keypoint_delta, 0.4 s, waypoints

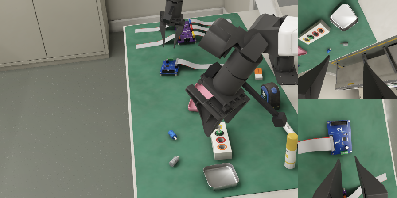R -1 725 1385, -20 97 -13, -98 -19 6, 32. L 95 631 798, -46 86 22, -64 -15 -75, 75. Camera 798, -6 56 82, 100 10 0

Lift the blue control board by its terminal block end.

R489516510517495478518506496 L496487541494495506522517468
